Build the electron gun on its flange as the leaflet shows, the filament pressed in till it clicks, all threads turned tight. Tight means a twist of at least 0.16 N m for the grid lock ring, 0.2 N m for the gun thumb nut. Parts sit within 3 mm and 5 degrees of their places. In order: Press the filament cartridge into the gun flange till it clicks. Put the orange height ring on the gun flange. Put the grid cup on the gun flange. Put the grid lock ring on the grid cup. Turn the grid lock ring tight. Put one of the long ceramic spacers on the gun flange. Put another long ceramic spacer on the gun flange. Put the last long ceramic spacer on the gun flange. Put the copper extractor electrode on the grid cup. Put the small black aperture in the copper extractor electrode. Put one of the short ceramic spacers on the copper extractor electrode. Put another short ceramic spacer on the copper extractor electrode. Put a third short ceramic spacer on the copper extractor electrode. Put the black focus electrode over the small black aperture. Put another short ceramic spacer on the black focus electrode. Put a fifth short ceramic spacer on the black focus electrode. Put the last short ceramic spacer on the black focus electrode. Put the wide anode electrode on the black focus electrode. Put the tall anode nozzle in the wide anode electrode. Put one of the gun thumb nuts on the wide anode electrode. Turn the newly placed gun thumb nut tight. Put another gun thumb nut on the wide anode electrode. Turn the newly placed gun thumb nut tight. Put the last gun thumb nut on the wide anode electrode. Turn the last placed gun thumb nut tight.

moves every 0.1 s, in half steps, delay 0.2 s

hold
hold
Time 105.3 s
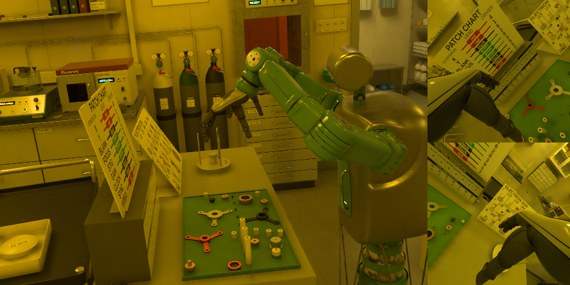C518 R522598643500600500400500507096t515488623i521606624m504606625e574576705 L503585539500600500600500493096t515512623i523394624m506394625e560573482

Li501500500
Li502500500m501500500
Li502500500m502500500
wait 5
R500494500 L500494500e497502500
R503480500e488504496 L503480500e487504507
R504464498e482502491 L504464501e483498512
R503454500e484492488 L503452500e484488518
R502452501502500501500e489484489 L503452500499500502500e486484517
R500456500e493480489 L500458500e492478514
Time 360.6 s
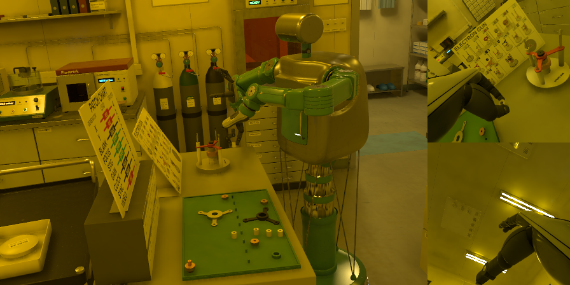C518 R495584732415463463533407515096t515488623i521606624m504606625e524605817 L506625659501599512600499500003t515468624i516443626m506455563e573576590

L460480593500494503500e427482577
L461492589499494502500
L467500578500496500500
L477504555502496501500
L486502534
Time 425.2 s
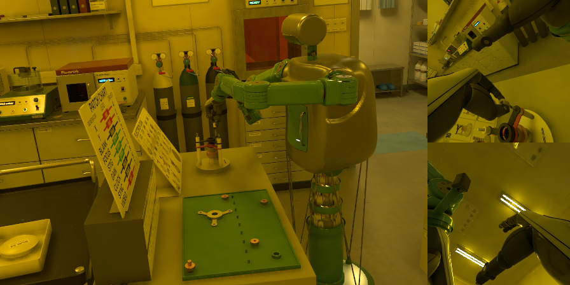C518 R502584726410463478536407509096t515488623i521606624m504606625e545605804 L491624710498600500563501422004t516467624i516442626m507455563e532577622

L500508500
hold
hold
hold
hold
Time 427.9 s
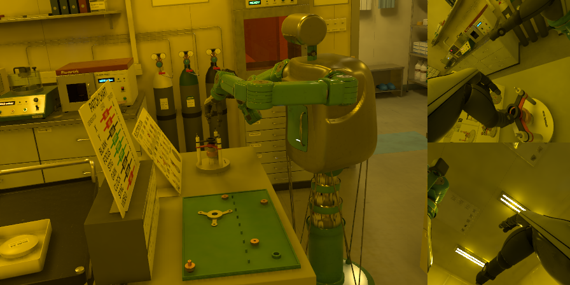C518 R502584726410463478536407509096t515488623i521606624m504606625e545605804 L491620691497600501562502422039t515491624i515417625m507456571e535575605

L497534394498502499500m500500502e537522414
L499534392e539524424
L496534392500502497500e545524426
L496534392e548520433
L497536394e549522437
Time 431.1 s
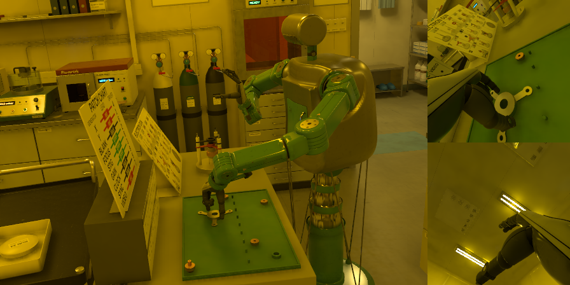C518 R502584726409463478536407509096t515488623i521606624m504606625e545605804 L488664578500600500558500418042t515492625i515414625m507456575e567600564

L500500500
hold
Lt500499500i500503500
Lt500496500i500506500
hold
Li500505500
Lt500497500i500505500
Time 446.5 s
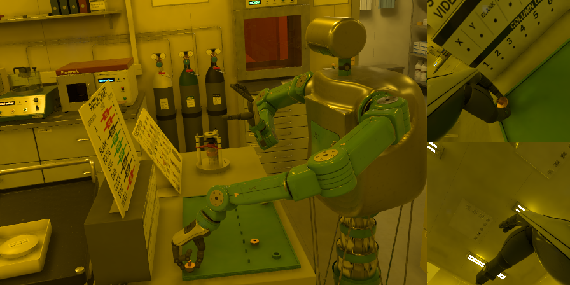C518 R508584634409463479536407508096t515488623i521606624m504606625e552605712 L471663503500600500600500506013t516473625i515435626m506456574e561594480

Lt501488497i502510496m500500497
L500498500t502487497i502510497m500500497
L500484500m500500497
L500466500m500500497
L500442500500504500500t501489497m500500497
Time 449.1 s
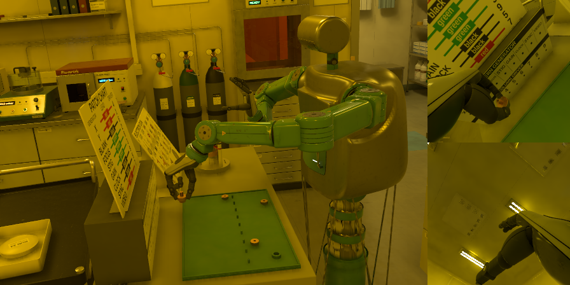C518 R509584678408463483536407507096t515488623i521606624m504606625e556605754 L465629549500600500599500488012t516472624i515436625m507455562e556578517

B490446490
B492454491
B493463493
B495472495
B497484497
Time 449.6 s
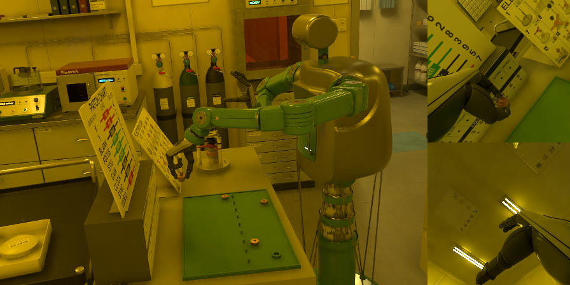C518 R511584711408463486536407505096t515488623i521606624m504606625e561605784 L463629583500600500599500484012t516472624i515436625m507455562e553578548

B499493499
B500492498
B500482497
B500469495
B500458493
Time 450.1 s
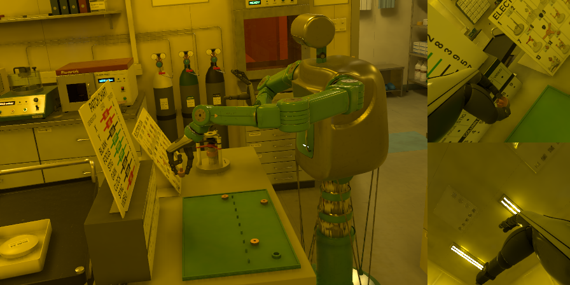C518 R511584718408463487536407505096t515488623i521606624m504606625e562605793 L462629591500600500599500484012t516472624i515436625m507455562e551578556

B500449491
B500442490
B500438490
B500437489
B500438489
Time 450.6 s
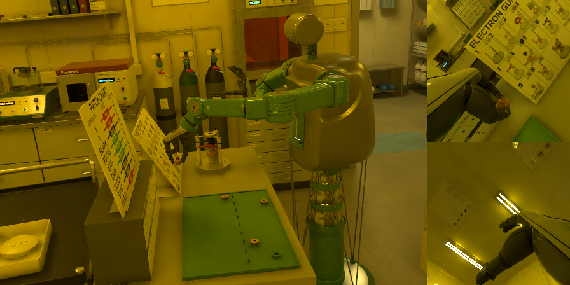C518 R509584751407463491536407504096t515488623i521606624m504606625e562605823 L456629626500600500598500480012t516472624i515436625m507455562e544578587

B500441490
B500446491
B500452492
B500461493
B500472495
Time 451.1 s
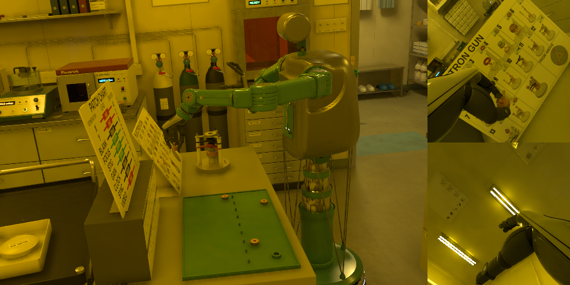C518 R508584787407463494536407502096t515488623i521606624m504606625e564605857 L450629664500600500597500476012t516472624i515436625m507455562e536578622

B500484497
hold
hold
hold
hold
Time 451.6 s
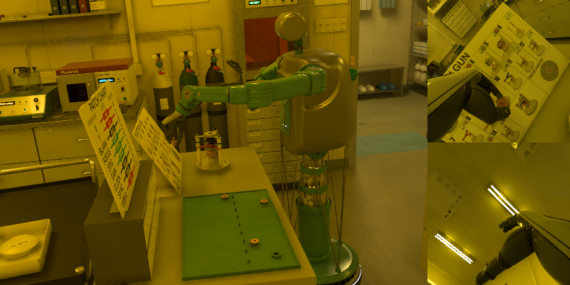C518 R509584796407463495537407502096t515488623i521606624m504606625e565605865 L449629673500600500597500475012t516472624i515436625m507455562e535578630

hold
hold
hold
L511492506
L525484517
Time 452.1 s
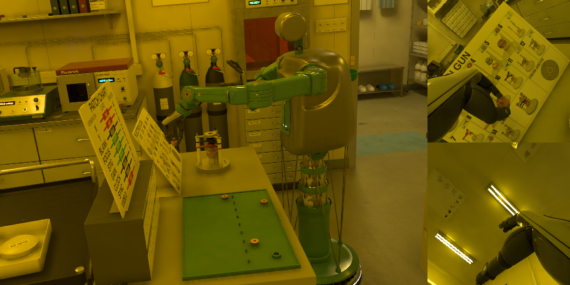C518 R509584796407463495537407502096t515488623i521606624m504606625e565605865 L449629673500600500597500475012t516472624i515436625m507455562e535578630

L545474527500502500500
L563466539
L574466545500502500500
L581472549
L583482550501502498500e517482485
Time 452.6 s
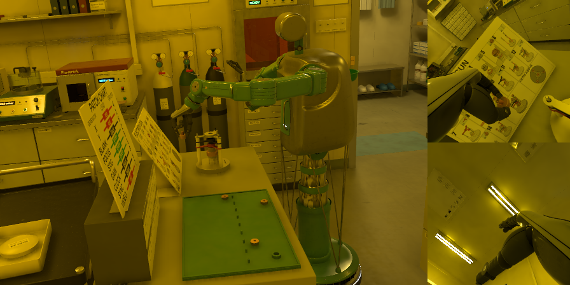C518 R509584796407463495537407502096t515488623i521606624m504606625e565605865 L462622682499600500597501474012t516472624i515436625m507455562e539574626

L582490552501504498500
L575498547
L565504541
L546504529
L528504517498502499500
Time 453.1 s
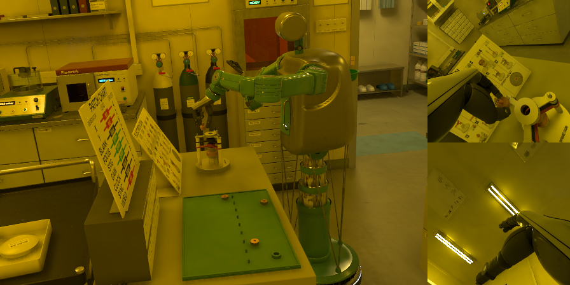C518 R509584796407463495537407502096t515488623i521606624m504606625e565605865 L482620694499600500596501473012t516472624i515436625m507455562e542572623

L512502507
hold
hold
hold
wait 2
L498498499
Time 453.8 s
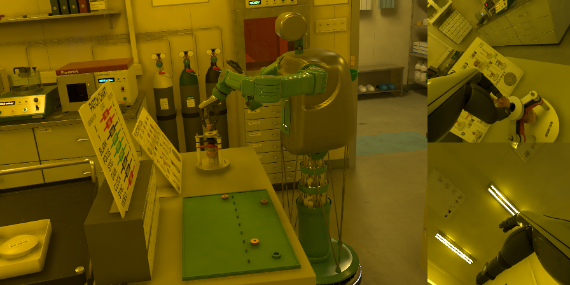C518 R509584796407463495537407502096t515488623i521606624m504606625e565605865 L486621696500600500596500472012t516472624i515436625m507455562e542572623

hold
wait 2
L502504501
L502508501499500502500
L502512501
L500514500
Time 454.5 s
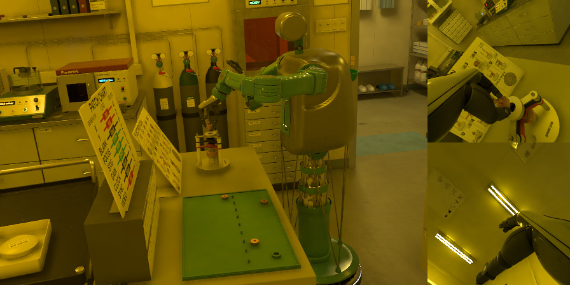C518 R509584796407463495537407502096t515488623i521606624m504606625e565605865 L486621696500600499596500472012t516472624i515436625m507455562e542572623

L500518500
L500518500
L500516500
L502514501
hold
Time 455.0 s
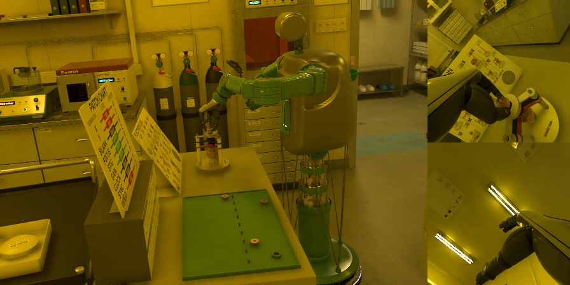C518 R509584796407463495537407502096t515488623i521606624m504606625e565605865 L486626696499600499596500472012t516472624i515436625m507455562e542575623

hold
hold
L500504500
L500506500
hold
L500504500
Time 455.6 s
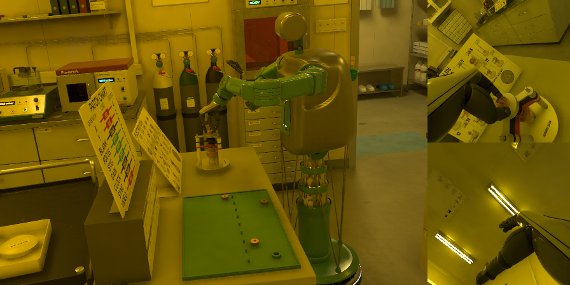C518 R509584796407463495537407502096t515488623i521606624m504606625e565605865 L486627697499600499596501472012t516472624i515436625m507455562e541575623

hold
hold
L500500500500500500500
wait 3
L500502500t501493499i501506499
L500504497t500499500i500501500
Lt500501500i500499500
L500502500t500501500i500498500
L500494500t500502500i500498500
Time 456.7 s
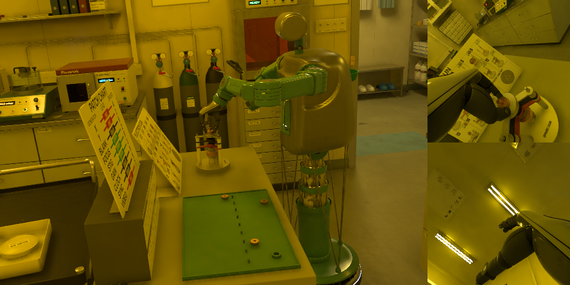C518 R509584796407463495537407502096t515488623i521606624m504606625e565605865 L486627696499600499596501472013t516473624i515436625m507455562e542576623

L500486500t500503500i500497500
L500480500t500504500i500496500
L500482500t500503500i500495500m500501504
Lm500501506
Lm500500506
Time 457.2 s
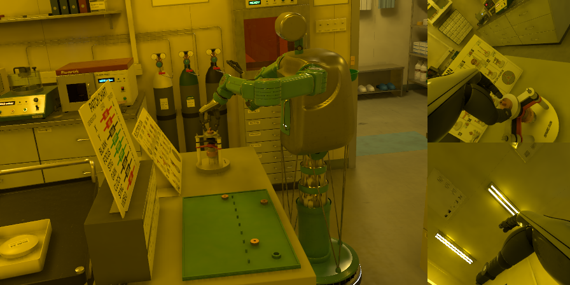C518 R509584796407463495537407502096t515488623i521606624m504606625e565605865 L486624696499600499596501472019t516477624i515431625m507455562e542574623

L500500500t500501500i500499500m500500506
Lm500500506
Lt499501500i500499500
Lt499504501i500494501m499500506
Lt499514502i502484502m498496523
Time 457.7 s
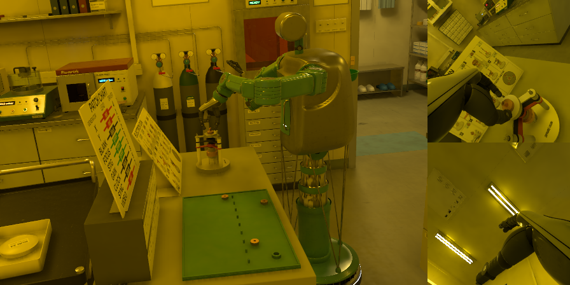C518 R509584796407463495537407502096t515488623i521606624m504606625e565605865 L486624696499600499596501472021t516479624i515428625m507456572e542574623

Lt500525501i504476501m498473544
Lt500528498i504477499m500451544
Lt500520497i506483497m501444527
Lm501462508
Lm501482500
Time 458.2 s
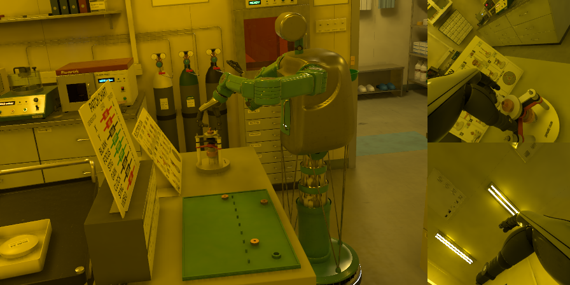C518 R509584796407463495537407502096t515488623i521606624m504606625e565605865 L486624696499600499596501472080t515506625i520400626m505422623e542574623

hold
L501496498t500498501i501503501m500502500
L499484494t500492501i500509501m500509500
L497476488500496500500t500489501i500511501m500512500
L493490464500484500500t500487501i500511500m500512500
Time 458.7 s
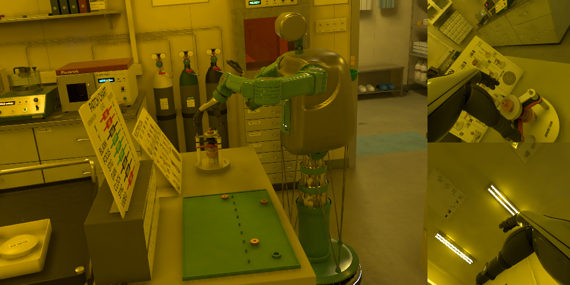C518 R509584796407463495537407502096t515488623i521606624m504606625e565605865 L486622696499600499596501472096t515510624i524399626m506398625e542573623

L490514439500472500500i500510500m500512500
L489532423500464500500i500510500m500512500
L488534422500462500500t500497498i500510500m500512500e529510477
L489534423500462500500t500493499i500510500m500512500
L489534423500464500500t500490500i500511500m500511500
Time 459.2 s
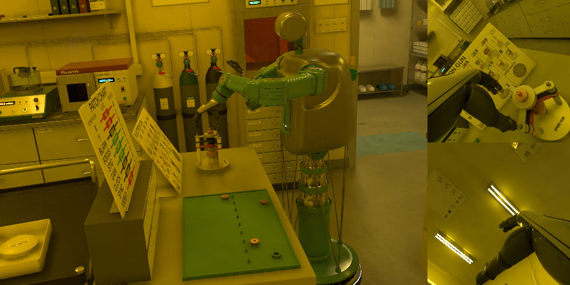C518 R509584796407463495537407502096t515488623i521606624m504606625e565604865 L484625682499600499600501493066t515496625i523415626m506416625e548575617

L488536422498464499500t500489500i500506500m500505500
L487536423498462499500t500489500i500506500m500504500
L488534425499462502500t500494500i500502500m500501500
L490534426499464502500t500498499i500505499m500504499
L490532429500466500500t500499500i500502500m500501500
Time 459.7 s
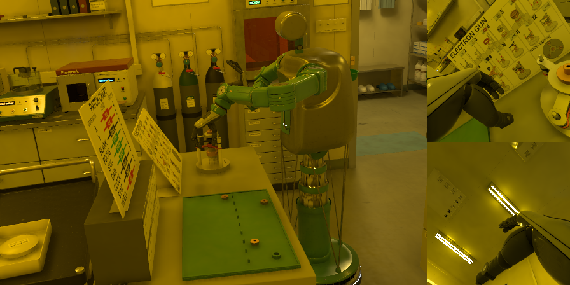C518 R509584796407463495536407502096t515488623i521606624m504606625e565604865 L481634662500600499596500527039t515482624i524427626m506428625e554579613

L490528436500470500500i500501500e507504495
L493520454500478500500t501495500i500502500m500502500
L495512473497486500500t500498500i500499500m500499500
L500504487t500497500i500499500
L500502497500498500500t500499500
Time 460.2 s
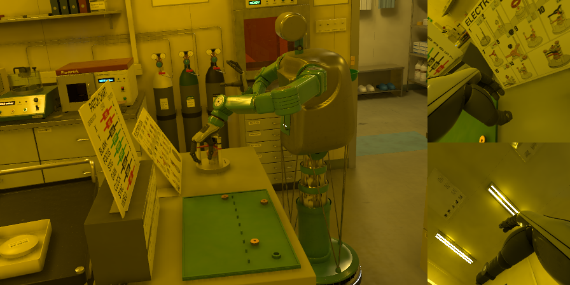C518 R508584796407463495536407502096t515488623i521606624m504606625e565605865 L478641646500600499586500551033t515479624i524431626m506431625e556581612

hold
hold
hold
hold
B500502505
B501509519
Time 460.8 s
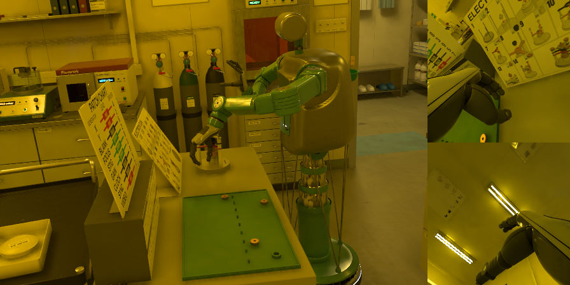C518 R509584796407463495537407502096t515488623i521606624m504606625e565605865 L478641645500600499585500553033t515477624i524429626m506429625e556581612

B502518536
L501502493 B502525548
B502525550
B502521542
B501512525
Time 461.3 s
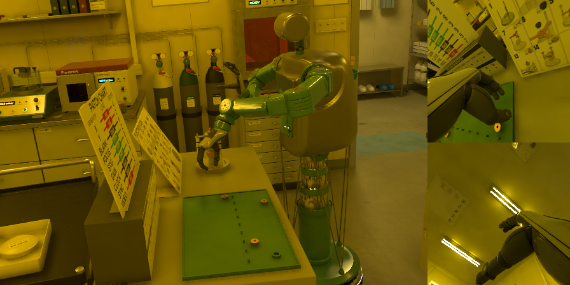C518 R501584772409463482536407507096t515488623i521606624m504606625e548605848 L492642618500600499577500564033t515477624i524429626m506429625e574581597

hold
hold
hold
hold
hold
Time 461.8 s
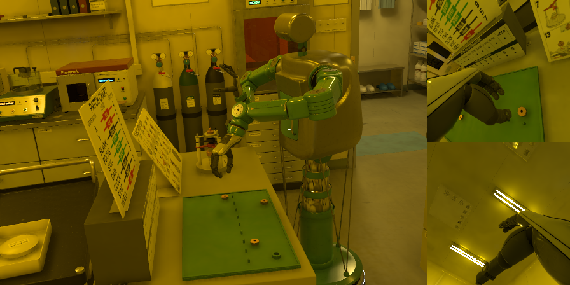C518 R500584765409463479536407509096t515488623i521606624m504606625e543605843 L498641611500600499574501567033t515477624i524429626m506429625e580581593

hold
hold
L500508500500496500500
L500520500500490500500
L500536500500480500500
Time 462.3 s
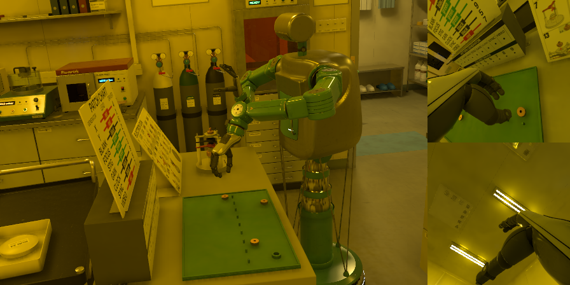C518 R500584765409463478536407509096t515488623i521606624m504606625e543605843 L498641611500600499574501568033t515477624i524429626m506429625e579582593

L500548500500472500500
L501550498502472501500
L501544498502476501500
L500532500500482500500
L500520500500488500500
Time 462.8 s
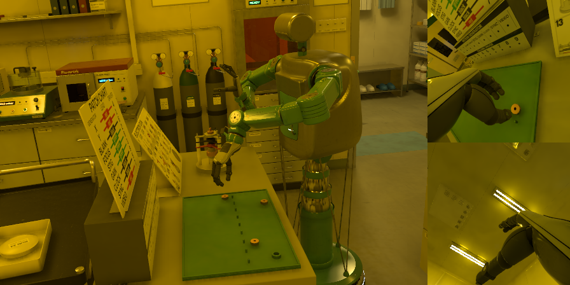C518 R500584765409463478536407508096t515488623i521606624m504606625e543605843 L498652610500600500558500581033t515477624i524429626m506429625e574587595

hold
hold
hold
L500512500
L498524499
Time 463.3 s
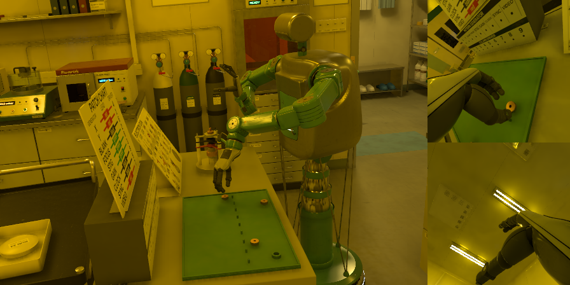C518 R500584765409463478536407508096t515488623i521606624m504606625e543605843 L498656611500600500552500585033t515477624i524429626m506429625e572588596

L501534498
L500536500e493510505
L500532500e491506505
L500520500
L500508500
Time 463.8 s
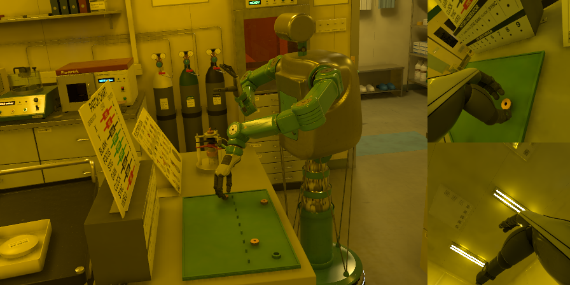C518 R500584765409463478536407508096t515488623i521606624m504606625e543605843 L498663610500600500552500585033t515477624i524429626m506429625e571591597

hold
L500500500
hold
Lt500498500i500504500m500503500
Lt500495500i500506500m500505500
Li500506500m500505500
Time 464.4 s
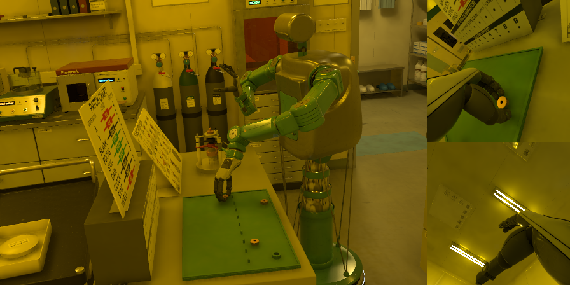C518 R500584765409463478536407508096t515488623i521606624m504606625e543605843 L498665610500600500552500585032t515477624i524430626m506429625e571591597

Lt500496500i500506500m500505500
Lt500496500i500506500m500505500
Lt500496500i500506500m500505500
Lt500501500i500501499m500505500
Lt500499500i500503499m500501500
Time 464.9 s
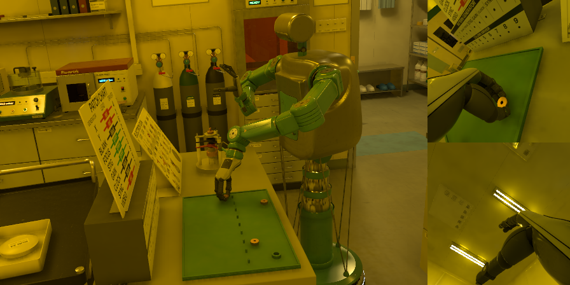C518 R500584765409463478536407508096t515488623i521606624m504606625e543605843 L498665610500600500552500585019t515472625i524438626m506437626e571591597

Lt500494499i499505499m500502499
Lt501489497i499506498m500502498
L500498500i499505498m500503498
L500482503i499506498m500504498
L499462512500498500500
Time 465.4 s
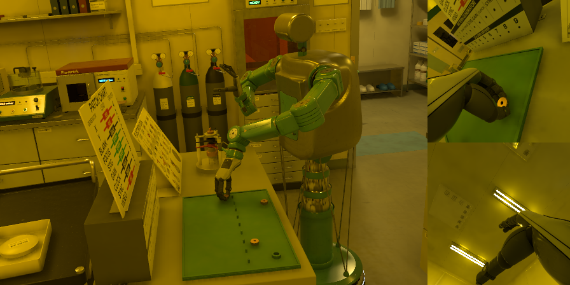C518 R500584765409463478536407508096t515488623i521606624m504606625e543605843 L498664610500600500552500585017t515471624i524439625m506438625e571591597

L497444539500492500500
L497432569500484500500m500504499
L496430586498480499500
L497430592498480499500t501489497i499507498m500505498e438478540
L497430592501480498500t501487497i499508498e436474546
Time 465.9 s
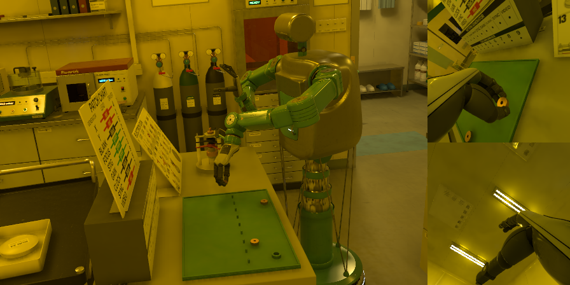C518 R500584765409463478536407509096t515488623i521606624m504606625e543605843 L497650623500600500544500590017t515471624i524439626m506439625e564587600

L497430592501480498500m500506498e436464552
L495430593501480498500e435444560
L495430593500480500500e436424572
L497436594498480499500e441418581
L497442597498480499500e448420592
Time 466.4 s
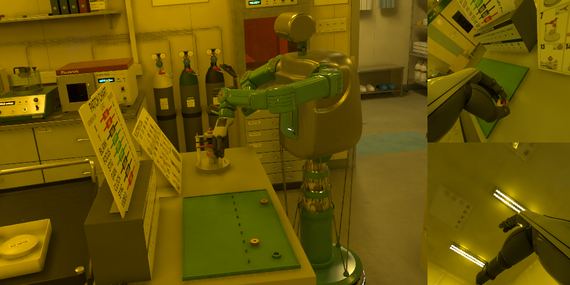C518 R500584765409463479536407509096t515488623i521606624m504606625e543605843 L496632647500600500527500596016t515470624i525440626m506439625e548575615

L497456604501480498500e455430599
L496470609501482498500e465436610
L497486604500482500500e471448615
L495494593500484500500e480466604
L498502567500488500500e489478578
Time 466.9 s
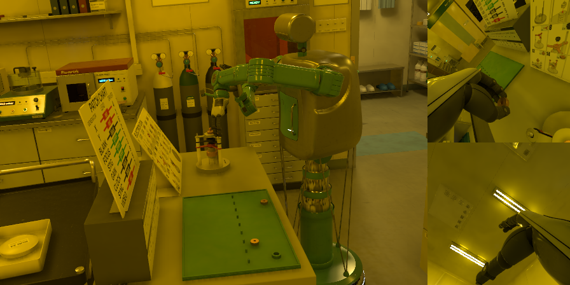C518 R500584765409463479536407509096t515488623i521606624m504606625e543605843 L495622675500600499509500600016t515470624i525440626m506439625e537557642

L499504543502492501500e496486550
L500502520t502489497i498506498m500505498e500492523
Lt502491498m500504498
hold
hold
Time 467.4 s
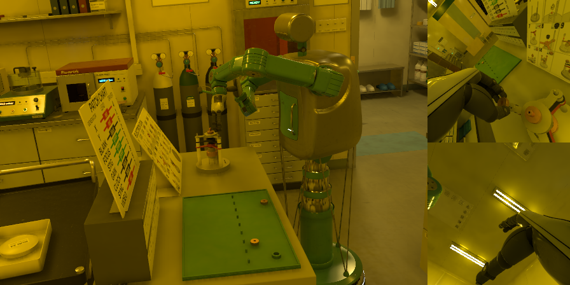C518 R500584765409463478536407509096t515488623i521606624m504606625e543605843 L495622685500600500502500600016t516471624i524440626m506439625e535553655

L500504497m500503499
L500508497
L500510497
L500512500
L500514500
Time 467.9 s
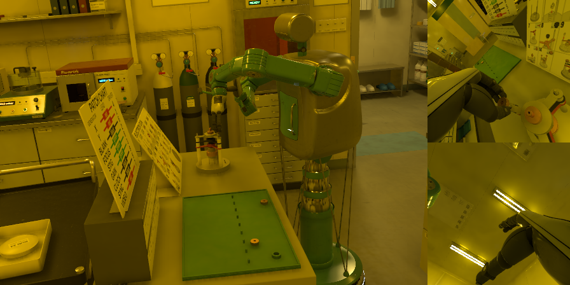C518 R500584765409463478536407508096t515488623i521606624m504606625e543605843 L495623685500600500502500600017t516471625i524440626m506439625e535554654

L500514500
hold
hold
hold
L500500500
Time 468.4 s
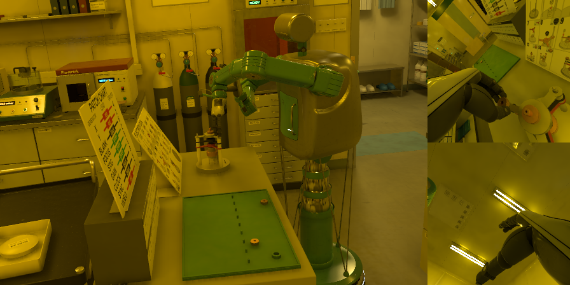C518 R500584765409463478536407508096t515488623i521606624m504606625e543605843 L495626685500600500502500600017t516471625i524440626m506439625e534556654

hold
L500504500
L500508500
L502508501
L502506501500502500500
L500504500500516500500
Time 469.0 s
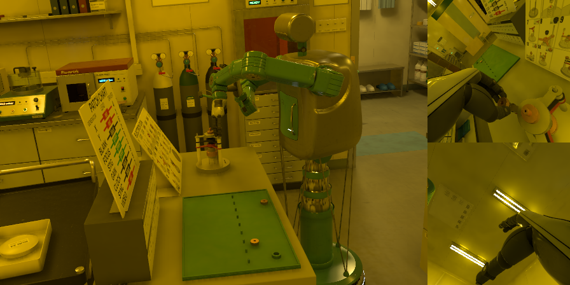C518 R500584765409463478536407508096t515488623i521606624m504606625e543605843 L495627685500600500502500600017t516471624i524440626m506439625e534556654

L500502500500532500500
L499500502500544500500t500490497m500504498
L499500502500552500500
L500500500501556498500e514478470
L500500500501556498500
